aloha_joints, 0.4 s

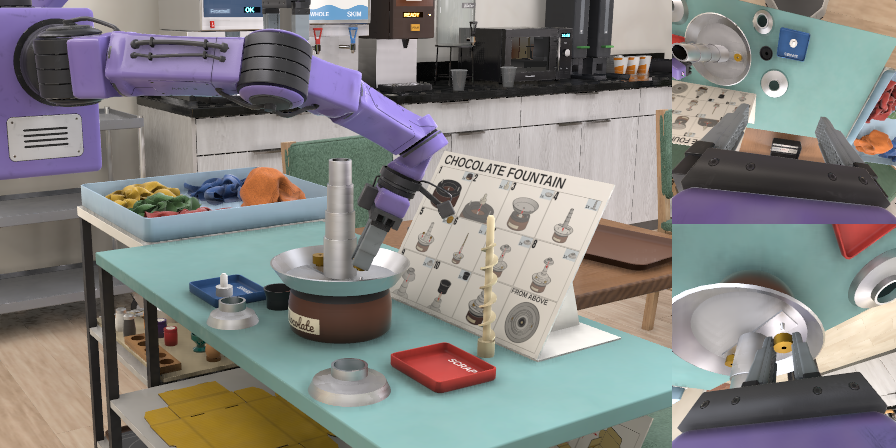R joints 94 51 62 75 -31 -100 -103, 496 -328 140, -36 22 -91, -52 -86 0, 25. L joints 144 -10 34 60 20 -102 67, 535 -11 462, 0 0 -100, 0 100 0, 94. Torso joints 823. Base. Camera -310 -1543 537, 51 83 -23, 85 -53 0
[2.511, -0.182, 0.602, 1.041, 0.340, -1.786, 1.168, 1.00, 1.632, 0.897, 1.088, 1.306, -0.534, -1.740, -1.790, 0.27, 0.823, 0.000, 0.000, 0.000]

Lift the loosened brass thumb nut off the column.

[2.512, -0.183, 0.602, 1.042, 0.340, -1.785, 1.168, 1.00, 1.689, 1.082, 1.090, 1.477, -0.558, -1.656, -1.550, 0.16, 0.824, 0.000, 0.000, -0.001]
